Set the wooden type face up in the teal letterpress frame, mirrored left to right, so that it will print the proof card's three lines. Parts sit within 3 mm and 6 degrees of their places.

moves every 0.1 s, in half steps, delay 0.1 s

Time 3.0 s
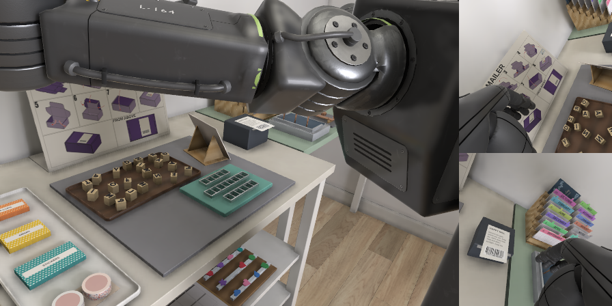C526 R564557489500600500463500593081t513490603i518589604m503590605r489590602l476588586e648502456 L461541421500600500537500407080t513510603i518411604m503410605r489410602l476412586e454512327

hold
hold
hold
hold
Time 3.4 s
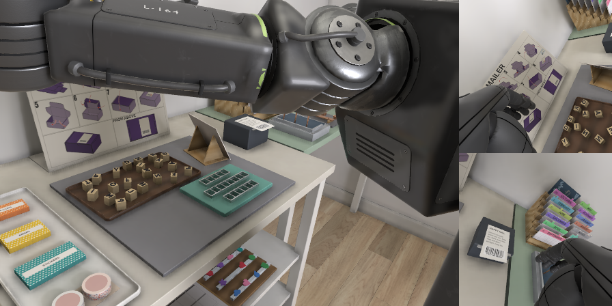C526 R564557489500600500463500593081t513490603i518589604m503590605r489590602l476588586e648502456 L462540421500600500537500407080t513510603i518411604m503410605r489410602l476412586e454512327

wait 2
Lm500502500
Li498500500m500517498r500511501l500503502
Li496500500m500540486r500539494l501520506
Li496500500m501547466r501551474l505547495
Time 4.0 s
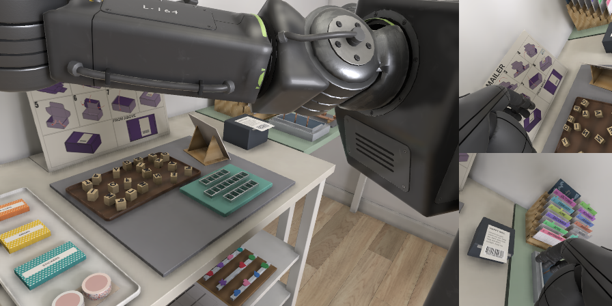C526 R564557489500600500463500593081t513490603i518589604m503590605r489590602l476588586e648502456 L462540421500600500537500407080t513510603i517411604m503421604r489417603l476414587e454512327

Li497500500m502534462r502541458l506551471
Lm502514472r502519461l504532461
Lm501503488r500504478l501509471
Lm500500496r501500492l500500487
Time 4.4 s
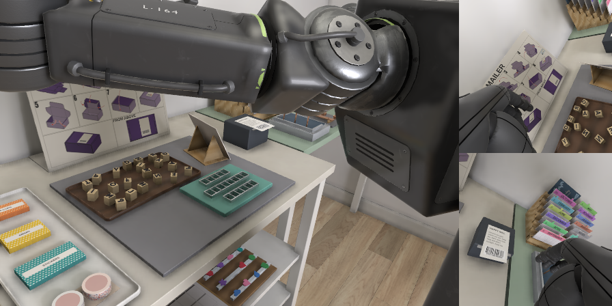C526 R564557489500600500463500593081t513490603i518589604m503590605r489590602l476588586e648502456 L462540421500600500537500407060t513511603i513411604m505463565r491466560l482468558e454512327

Lt500499500i500501500r500500497l500499495
L490502493497510500500t500494501i500506501
L474508486493522498500t500488501i500511501
L444516475490544498500t500485501i500515501
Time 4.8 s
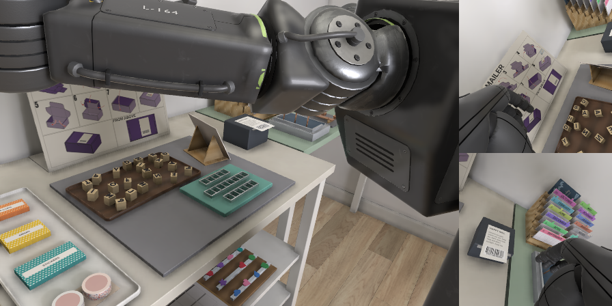C526 R564557489500600500463500593081t513490603i518589604m503590605r489590602l476588586e648502456 L461541421500600499536499407057t513509604i513414604m505463563r492466555l482467550e454512327

L415524464490564498500t500487500i500514500
L396532455496580498500t500488500i500513500
L385534449501588499500t500487500i500512500
L397530453508580500500t500487500i500511500
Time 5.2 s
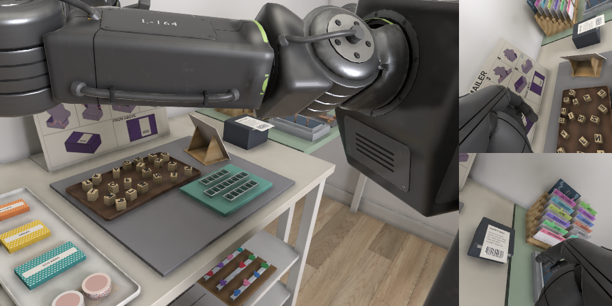C526 R564557489500600500463500593081t513490603i518589604m503590605r489590602l476588586e648502456 L450544416501600494507494400032t513492604i513431605m505463563r491466555l482467550e455516323

L419522463514564501500t500496500i500503500m500500499
L450514475513542502500t500503500
Lt500499500i500502500
hold
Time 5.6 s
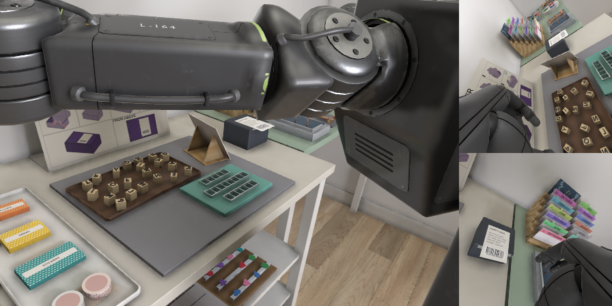C526 R564557489500600500463500593081t513490603i518589604m503590605r489590602l476588586e648502456 L435549410500600500468500405021t513485605i513438605m505463562r491466555l482467550e455518322

Lt500499500i499500500
L501498499t500499500i499500500m500500501
L501498499500500500500t500494499i500505499m501500500
Lt500497500i500502500m500500501
Lt500495499i501504499m500500499
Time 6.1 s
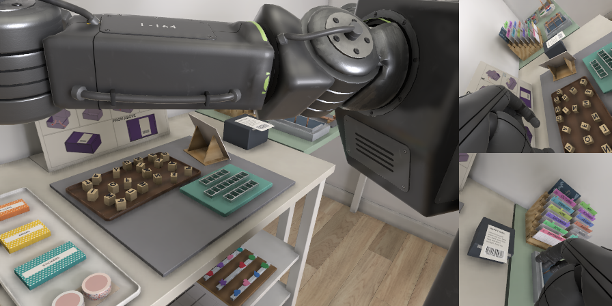C526 R564557489500600500463500593081t513490603i518589604m503590605r489590602l476588586e648502456 L434549409500600500466500406016t513481605i513441605m505463562r491466555l482467550e455518322

Lt500501500i500499500m499500500
hold
L504498499m500500501
L507496496
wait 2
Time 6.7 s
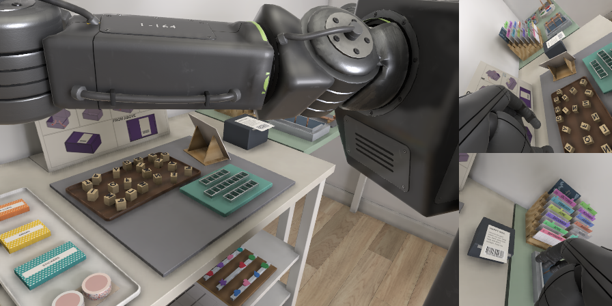C526 R564557489500600500463500593081t513490603i518589604m503590605r489590602l476588586e648502456 L434549409500600500466500406014t513480604i513442605m505463563r491466555l482467550e455518322

hold
hold
L512514513
L520534531
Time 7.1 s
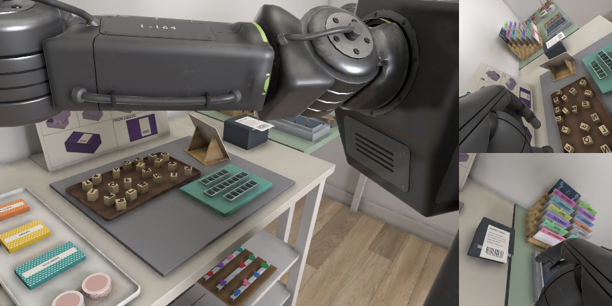C526 R564557489500600500463500593081t513490603i518589604m503590605r489590602l476588586e648502456 L434549409500600500466500406014t513480604i513442605m505463563r491466555l482467550e455518322

L536564557
L548588578
L559606593500498500500e484478572
L563614597e484484589
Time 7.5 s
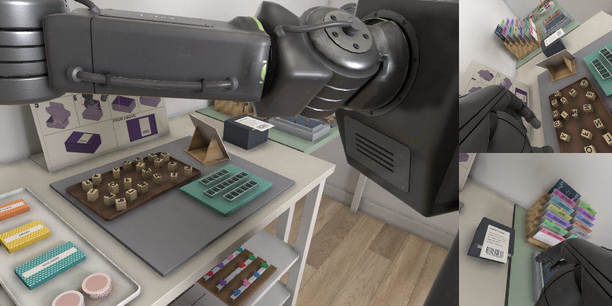C526 R564557489500600500463500593081t513490603i518589604m503590605r489590602l476588586e648502456 L439559418500600500466500406014t513480604i513442605m505463563r491466555l482467550e454516326

L564616599e486498600
L565616600
L567618602
L567618602503498500500
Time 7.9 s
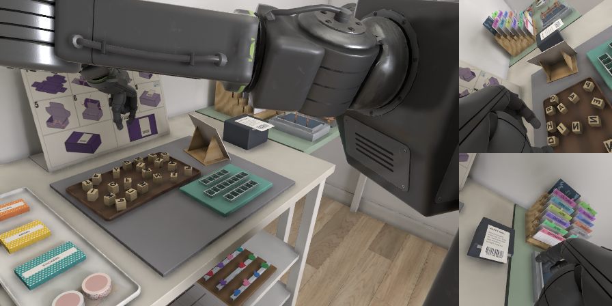C526 R564557489500600500463500593081t513490603i518589604m503590605r489590602l476588586e648502456 L449578434500600499466499406014t513480604i513442605m505463563r491466555l482467550e452514341

L567618602
L564614599
L555602583e528542613
L541582563
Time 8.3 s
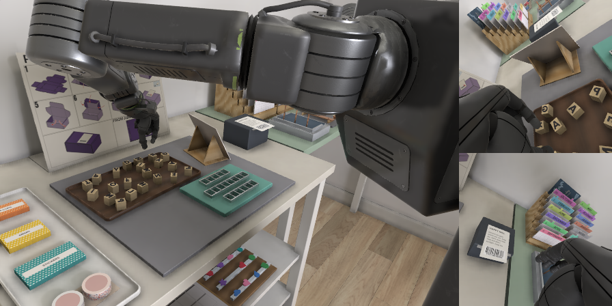C526 R564557489500600500463500593081t513490603i518589604m503590605r489590602l476588586e648502456 L458596451500600499467499406014t513480604i513442605m505463563r491466555l482467550e453518361

L525552536
L513526518501498501500
hold
hold
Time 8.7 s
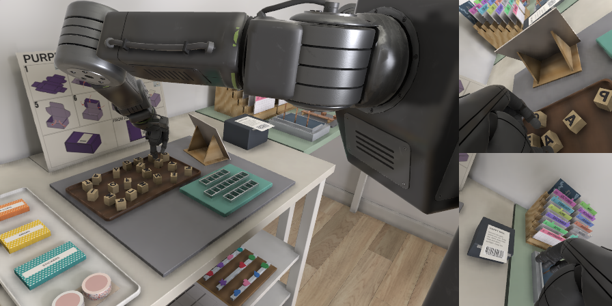C526 R564557489500600500463500593081t513490603i518589604m503590605r489590602l476588586e648502456 L462605457500600500468500405014t513480604i513442605m505463563r491466555l482467550e456523371

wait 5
L501498499
hold
hold
L500512497
L499524499500498500500
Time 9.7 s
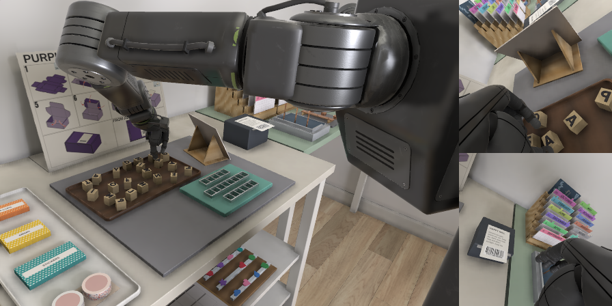C526 R564557489500600500463500593081t513490603i518589604m503590605r489590602l476588586e648502456 L462605457500600500468500405014t513480604i513442605m505463563r491466555l482467550e457523372

L499530499
L500528500
L501518499
hold
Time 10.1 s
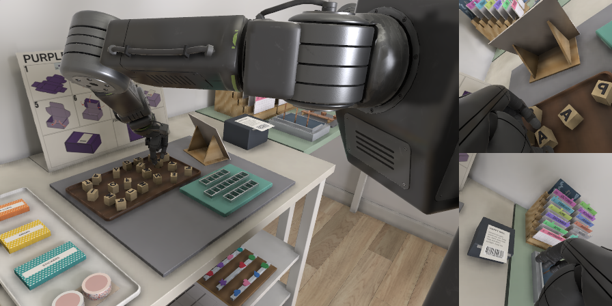C526 R564557489500600500463500593081t513490603i518589604m503590605r489590602l476588586e648502456 L462610457500600500469500405014t513480604i513442605m505463563r491466555l482467550e457526373

hold
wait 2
Lt500495500i500503500
hold
Li500503500
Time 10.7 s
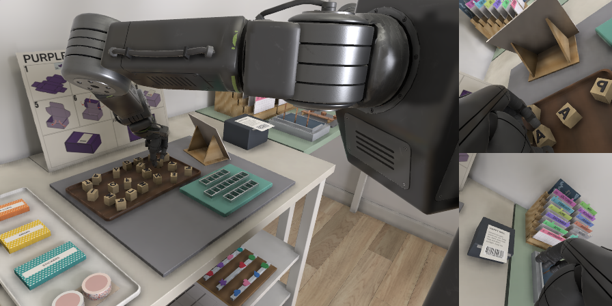C526 R564557489500600500463500593081t513490603i518589604m503590605r489590602l476588586e648502456 L462611457500600500469500405013t513479604i513443605m505463563r491466555l482467550e457527373

Lt500496500i500503500
Li500504500
L501496499t500498499i500502499m500500499
L501490499t500494498i501507498m500500498r500500498l501500498
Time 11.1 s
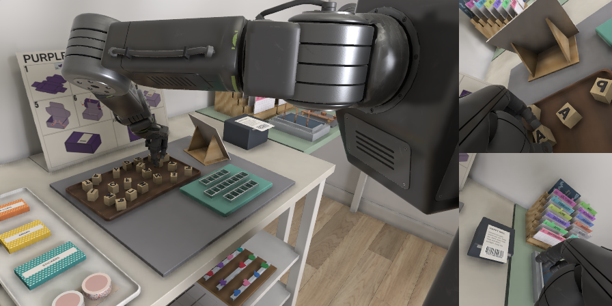C526 R564557489500600500463500593081t513490603i518589604m503590605r489590602l476588586e648502456 L462611457500600500469500405008t513475605i513445605m505463563r491466555l482467550e457527373

L503480497t501489497i502510497m500500497
L503466497i501510497r500500497
L506452497500498500500t501489497i501510497m500500497l501500498
L523450495491484502500r500500498
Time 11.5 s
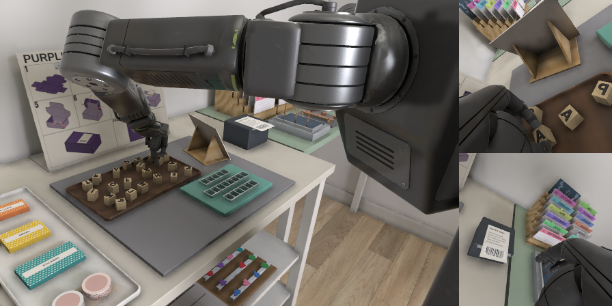C526 R564557489500600500463500593081t513490603i518589604m503590605r489590602l476588586e648502456 L462608457500600500469500405007t513474604i513446605m505463560r491466553l482467548e457525373

L541454492484468504500m500500497r500500498l500500498e506428521
L561464487479452503500r500500498l500500498e513426532
L576474482480440502500e514446530
L586482481482432501500m500500498r500500498l500499498e518458535
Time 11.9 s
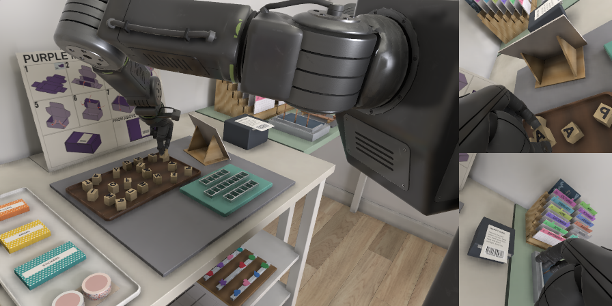C526 R564557489500600500463500593081t513490603i518589604m503590605r489590602l476588586e648502456 L465602456499600495478495403006t513474604i513446605m505463557r492466551l482467546e457515374

L599488477487418501500
L614492476496404501500
L627498473507394505500m500500498r500499499l500499499
L634502471517390509500e543532580
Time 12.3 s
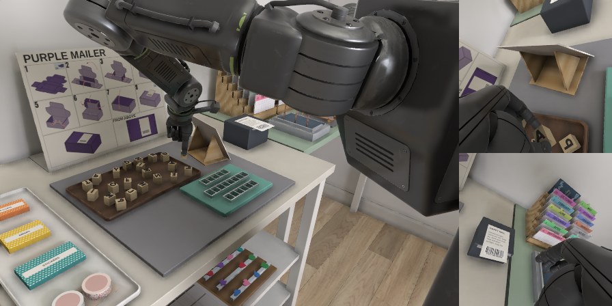C526 R564557489500600500463500593081t513490603i518589604m503590605r489590602l476588586e648502456 L482600452504599484523483404006t513474604i513446605m505463555r492467549l482466544e460511379

L619508472524404514500e556540590
L594512478525424515500e559536587
L560512485519452512500m500499499r500499499l500500499e548520564
L532508490511474509500e531508539
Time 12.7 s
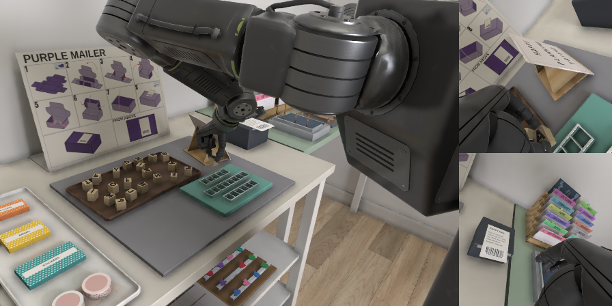C526 R564557489500600500463500593081t513490603i518589604m503590605r489590602l476588586e648502456 L499601449504600493566492425006t513474604i513446605m505463553r492466548l482465544e467516391

hold
L502500496501496501500
L500498497
hold
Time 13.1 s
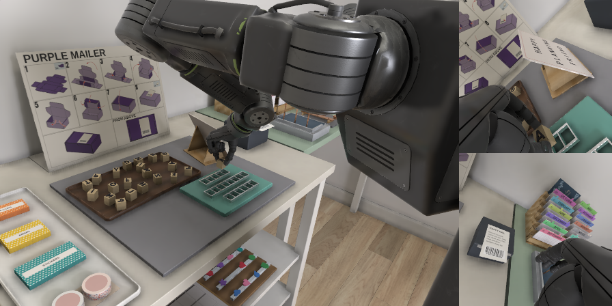C526 R564557489500600500463500593081t513490603i518589604m503590605r489590602l476588586e648502456 L505602447500600500577500437007t513474604i513446605m505462553r492465547l481465543e471517396

L501500499
L499512499497500500500
L497528500496500498500
L497534500496500498500
L499530499
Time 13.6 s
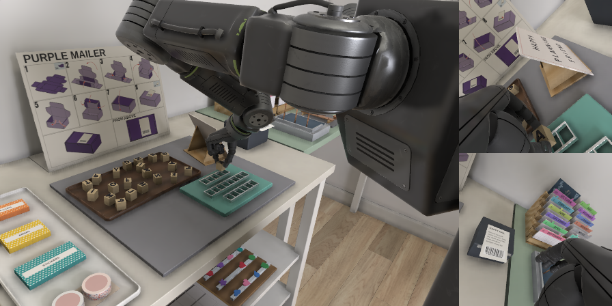C526 R564557489500600500463500593081t513490603i518589604m503590605r489590602l476588586e648502456 L505605448500600499577499437007t513474604i513446605m505462553r492465547l481465543e471518396

L499524499
L500520497
hold
hold
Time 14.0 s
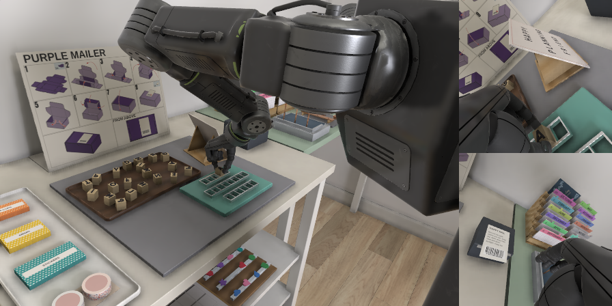C526 R564557489500600500463500593081t513490603i518589604m503590605r489590602l476588586e648502456 L504609448501600498577498437007t513474604i513446605m505462553r492465547l481465543e471521397

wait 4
L499502499
hold
hold
Lt500491498i501509498r500499500
Lt500496499i500504499
Lt500501500i500499500r500501500
L500500497t500501500r500501500
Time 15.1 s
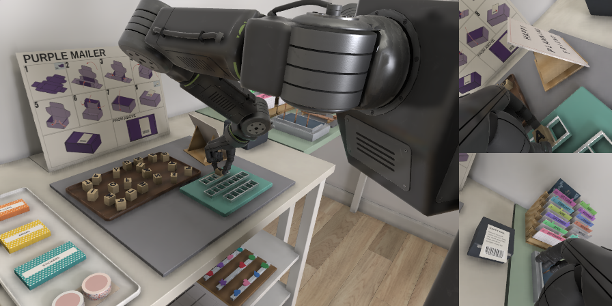C526 R564557489500600500463500593081t513490603i518589604m503590605r489590602l476588586e648502456 L504609448501600498577498437008t513475604i513446605m505462553r492464547l481465543e472522397

L500498497t500501500i500498500
L500492497t500501500i500498500
L500480497
L497466500500498500500
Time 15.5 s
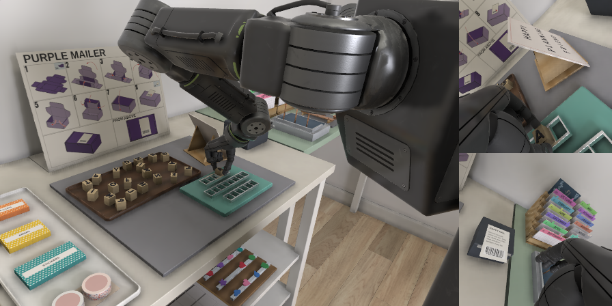C526 R564557489500600500463500593081t513490603i518589604m503590605r489590602l476588586e648502456 L504609448501600498577498437011t513476604i513443605m505462553r492465547l481465543e471522397

L480462502500492500500t500502500m500501504r500500503l500501503e489472491
L457464507500484500500t500503500m500500505r500501503e485476484
L422474512500470500500m500500505r500501506l501501505e482482478
L392480521501458499500i500499500m500500502e478490474
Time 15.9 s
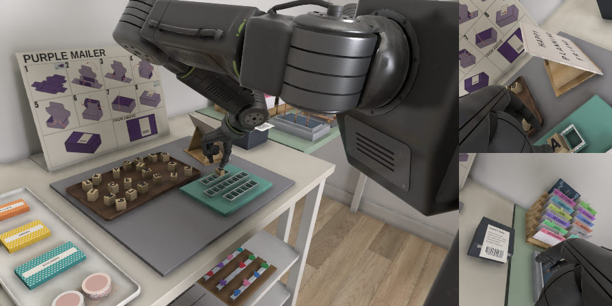C526 R564557489500600500463500593081t513490603i518589604m503590605r489590602l476588586e648502456 L502604448501600498579498439012t513478604i513443605m505463556r492465550l481466545e470518395

L370492524501448501500m500500502e481500477
L366502523503446503500m500500502r500500502l500500501e488506484
L386512518503454503500l500500501
L415516514503466503500m500500502l500500501
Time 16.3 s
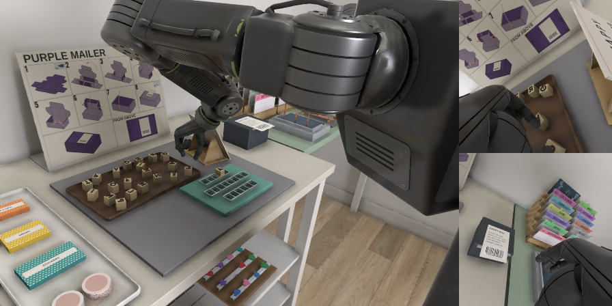C526 R564557489500600500463500593081t513490603i518589604m503590605r489590602l476588586e648502456 L481603452501600499593499464014t512479604i513442605m505463559r492466554l482467548e467517391

L447512508r500500501l500500501
L473506503501490501500m500500502
Ll500501501
hold
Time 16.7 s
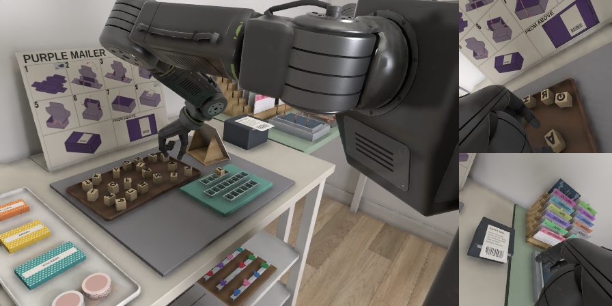C526 R564557489500600500463500593081t513490603i518589604m503590605r489590602l476588586e648502456 L472605454501600500597499475014t512479604i513442605m506463561r492466555l482467549e466519390

Lm500500501
hold
L501502499
L504514502500500503500
L506528503
L506534503
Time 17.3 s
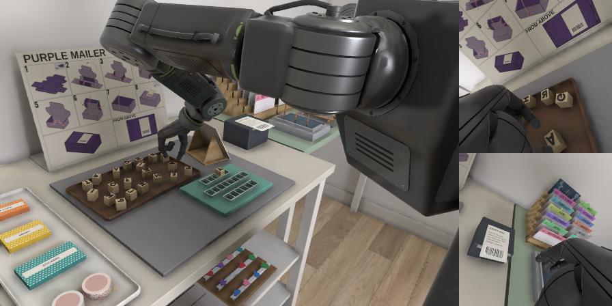C526 R564557489500600500463500593081t513490603i518589604m503590605r489590602l476588586e648502456 L472605454500600500597500476014t512479604i513442605m506463562r492466555l482468550e466520391

L504530502
hold
L500508497
hold
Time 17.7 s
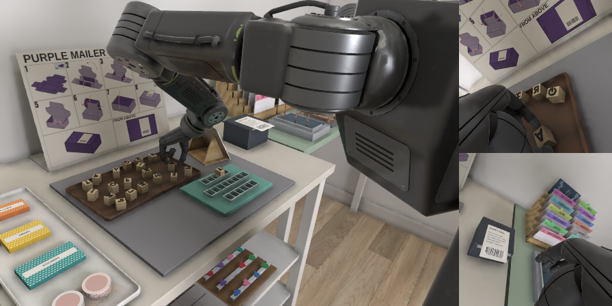C526 R564557489500600500463500593081t513490603i518589604m503590605r489590602l476588586e648502456 L472610455499600500597501476014t512479604i513442605m506463562r492466555l482468550e468523393

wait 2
Lt500498500i500501500
Lt500496500i500504500
Lt500496500
Lt500496500i500504500
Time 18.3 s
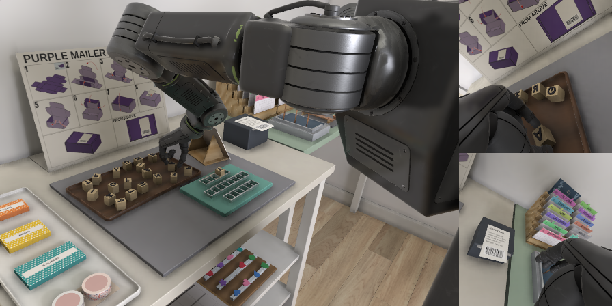C526 R564557489500600500463500593081t513490603i518589604m503590605r489590602l476588586e648502456 L472611455499600500597501476012t513478604i513443605m506463562r492466555l482468550e468524393

Lt500496500i500504500
L501496499t500499500i500501500
L501490499t501495499i501505499m500500499r500500499l500500499
L501480499t501491497i502510497m500500497r500500497l501500498
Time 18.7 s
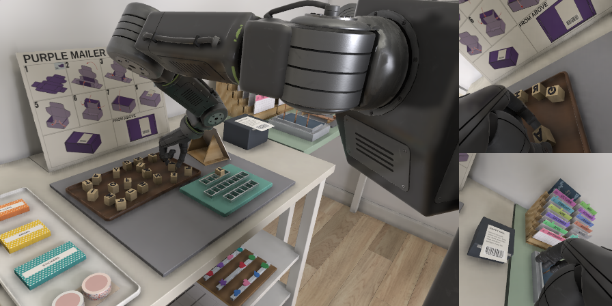C526 R564557489500600500463500593081t513490603i518589604m503590605r489590602l476588586e648502456 L472611455499600500597501476008t513475605i513445605m506463562r492466555l482468550e468523393

L501464499t501489496i502511496
L503448497500502500500t501488496i502512496m500500497l501499498e492468491
L507442496499516496500i501511497m500500497r500500498l501500498e482462481
L514442492496534490500r500500498e477456467
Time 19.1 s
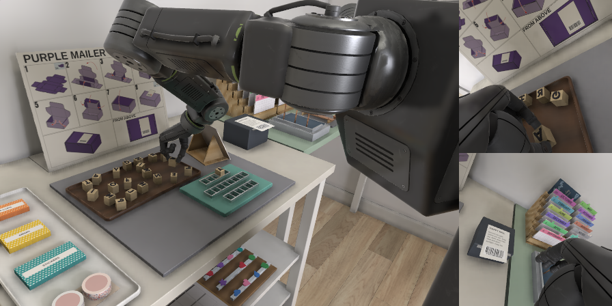C526 R564557489500600500463500593081t513490603i518589604m503590605r489590602l476588586e648502456 L472606455499600500597501476007t513474604i514447605m506463559r492466553l483467548e467521392

L524452491494564484500m500500497r500500498l500500498e468460451
L536464489489590483500e464474441
L543476488489608485500t501489497m500500498r500500498l500500498e464494438
L547488486489616488500m500500498r500500498l500500498e471496445
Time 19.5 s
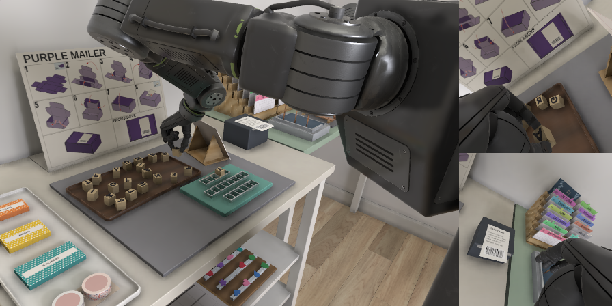C526 R564557489500600500463500593081t513490603i518589604m503590605r489590602l476588586e648502456 L476598454506600496586493450007t513474604i513446605m506463556r492466551l483467546e462514385

L550494486489620491500e476510454
L552498485490620493500
L553498487492620494500m500499499r499499499l500499499
L553500487494620497500
